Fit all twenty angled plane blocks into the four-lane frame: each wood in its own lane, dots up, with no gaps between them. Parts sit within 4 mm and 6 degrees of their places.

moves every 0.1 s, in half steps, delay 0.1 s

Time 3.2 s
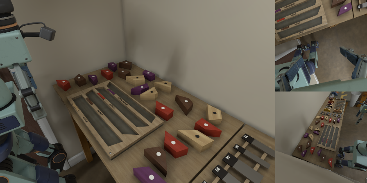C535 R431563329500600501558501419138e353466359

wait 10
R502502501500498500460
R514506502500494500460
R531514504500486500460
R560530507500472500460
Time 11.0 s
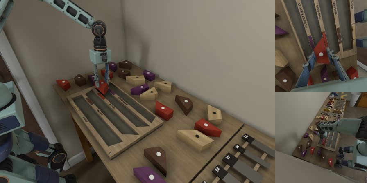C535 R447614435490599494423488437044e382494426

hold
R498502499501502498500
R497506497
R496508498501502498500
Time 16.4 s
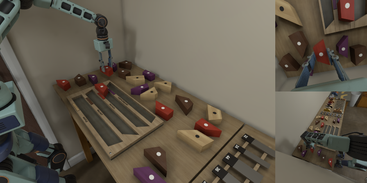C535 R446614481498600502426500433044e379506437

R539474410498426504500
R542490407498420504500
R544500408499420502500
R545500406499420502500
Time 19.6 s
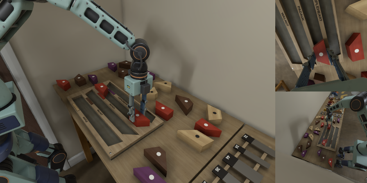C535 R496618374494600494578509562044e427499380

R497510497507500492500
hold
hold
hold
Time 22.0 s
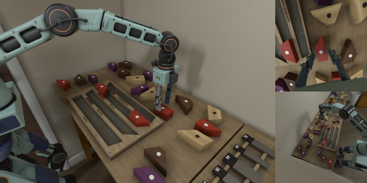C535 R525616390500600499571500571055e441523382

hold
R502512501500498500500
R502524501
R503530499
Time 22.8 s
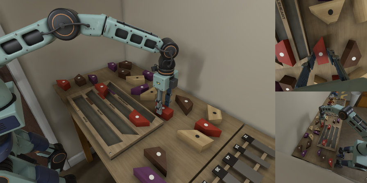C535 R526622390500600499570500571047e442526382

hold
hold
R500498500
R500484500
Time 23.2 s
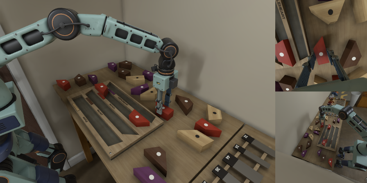C535 R526622390500600500570500571044e442526382

R495466502
R479446509500502500500
R459434516499502502500
R433436527497504503500
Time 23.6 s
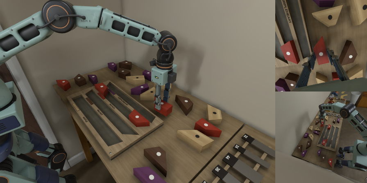C535 R523614391500600500571500571044e440520382

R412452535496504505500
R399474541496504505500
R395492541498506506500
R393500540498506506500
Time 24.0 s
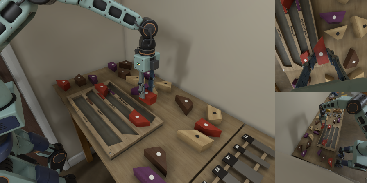C535 R506605398499600497572503569044e427501387

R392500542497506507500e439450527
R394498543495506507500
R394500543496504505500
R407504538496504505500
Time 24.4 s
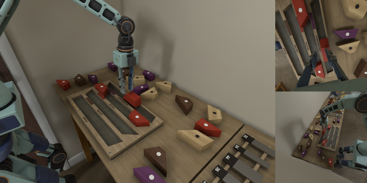C535 R480605408495600495576507565035e413489392

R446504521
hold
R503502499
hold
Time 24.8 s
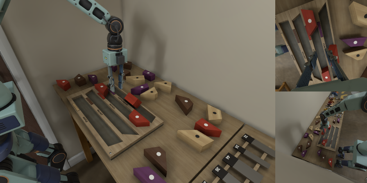C535 R470606412494600493577509564035e406485394

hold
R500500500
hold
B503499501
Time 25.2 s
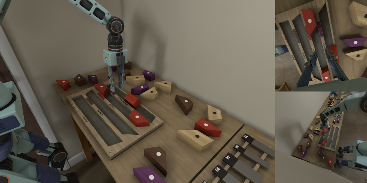C535 R470606412493600493577510564035e407485394

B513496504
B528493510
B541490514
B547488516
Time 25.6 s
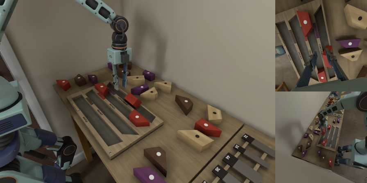C535 R476606417493600493575509565035e412485396

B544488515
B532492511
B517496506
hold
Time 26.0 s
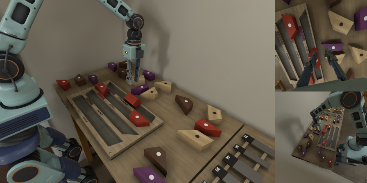C535 R491606429493599493573510568035e428485406

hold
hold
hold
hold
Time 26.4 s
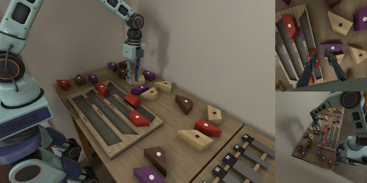C535 R490606428493600493573510568035e428485406

hold
R502500492496500503535
R505500480493502510500
R507500463487504518500
R512500448480506524500
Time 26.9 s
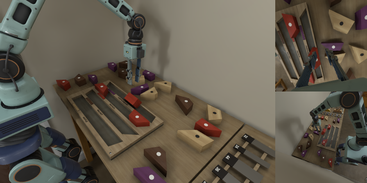C535 R491606427490599490573514567044e430487407

R512502439476506526500
R513506435475506528500
R513518442479504525500
R510532456482504520500
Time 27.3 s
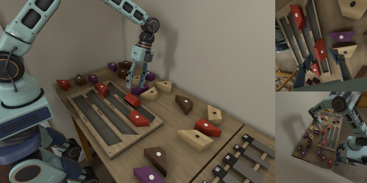C535 R493606416474594478571535561070e441497409

R505534476488502512500
R501528489
R500516496
R500506500500500500500
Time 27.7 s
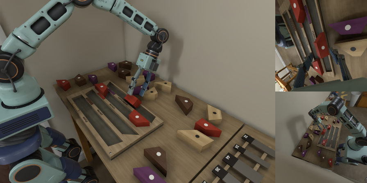C535 R495613408461586468567550555070e449507411

hold
hold
R494510495
R489522490
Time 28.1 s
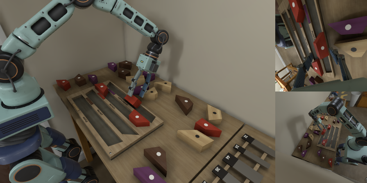C535 R495613408461586468567550555070e449507411

R488526492
R490520493500500500495
R492510494
R497500496501500498490
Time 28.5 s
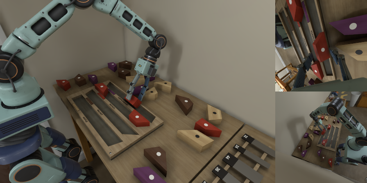C535 R492618406461586468567551555070e449508411

R496496498
R496494498500500500494
R497496496
R497498496
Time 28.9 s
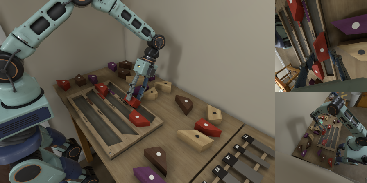C535 R491618405461587468567550555058e448506410

hold
R498500499
hold
hold
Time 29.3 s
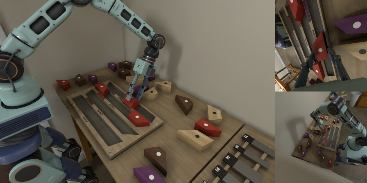C535 R491617405461587468567550555054e448506410

R499500506495500506500
R497502512492500512481
R497504510493500510500
hold
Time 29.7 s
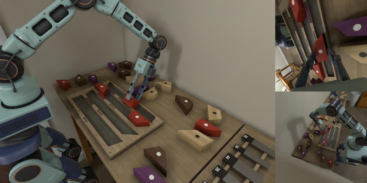C535 R491618406457583465564556553050e450509412

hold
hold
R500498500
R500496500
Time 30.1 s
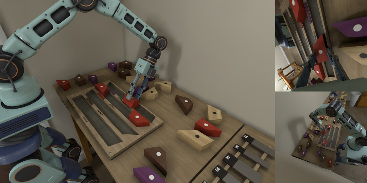C535 R490618406456583465564556553044e451511412

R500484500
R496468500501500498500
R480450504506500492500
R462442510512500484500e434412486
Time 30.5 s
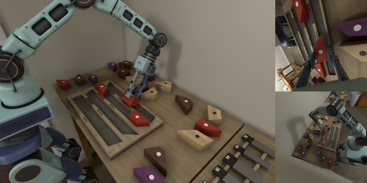C535 R490613406457584465564555553045e449508412

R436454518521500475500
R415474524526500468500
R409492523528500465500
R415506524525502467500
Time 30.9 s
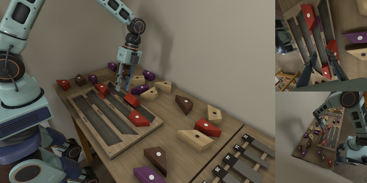C535 R477605410473594478572535559037e430486405

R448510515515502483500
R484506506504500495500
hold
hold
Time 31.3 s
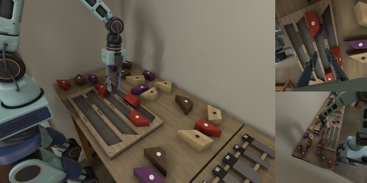C535 R466606413489599489577516562035e415475398

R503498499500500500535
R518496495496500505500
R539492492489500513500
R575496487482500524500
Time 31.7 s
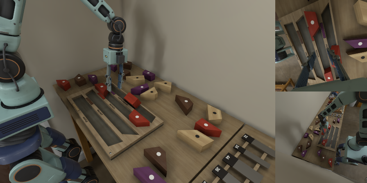C535 R467606412487598488577517562048e417476399

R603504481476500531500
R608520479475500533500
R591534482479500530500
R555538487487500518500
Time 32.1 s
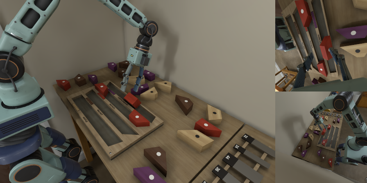C535 R487606409467591473570542557070e439494408

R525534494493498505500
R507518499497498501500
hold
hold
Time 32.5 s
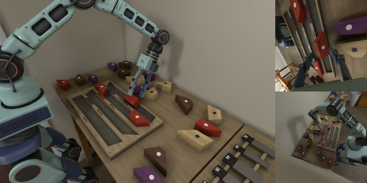C535 R495613408459585467565552554070e450509411

hold
R494514495501500498500
R489526490
R488528488
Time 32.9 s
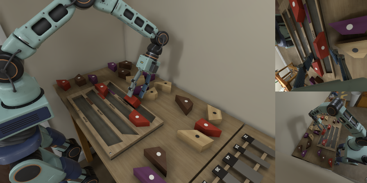C535 R494615407460586467566552555070e450508411

R491520491499500497495
R494510495
R495498497500500500488
R497492496
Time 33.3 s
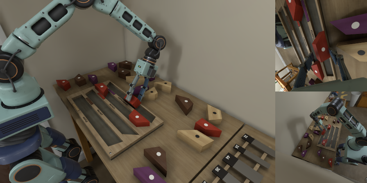C535 R492618405461586467566551554063e449508411

R496492498499500502493
R496496503490500511500
R498502508483500521500
R499504506488500516500
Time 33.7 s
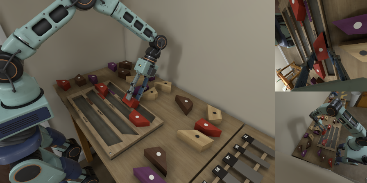C535 R491617405456582464563557552052e450509412

hold
R498498499
hold
hold
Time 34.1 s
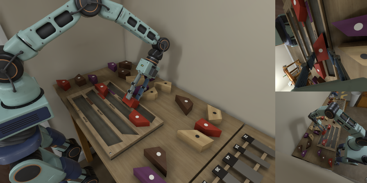C535 R491617406452578461560562550052e453515413

hold
R499502502498500504495
R498504504496502505483
hold
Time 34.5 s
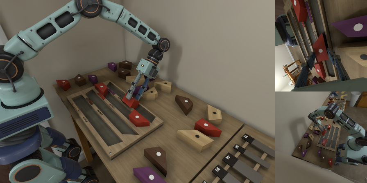C535 R491618406451577460559563549050e453516414

R499500502499500502500
hold
hold
hold
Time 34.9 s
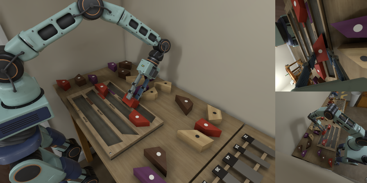C535 R491618407450576459559565548044e454518414

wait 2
R499492497505500494500
R497482496510500489500
R487474498515500483500
R475474501518500476500e440406482
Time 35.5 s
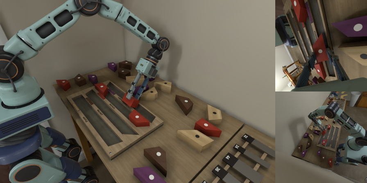C535 R490616406453580462562560551044e452513413

R460478505521500470500
R446486510523500471500
R438494514522500473500
R432500516521500475500
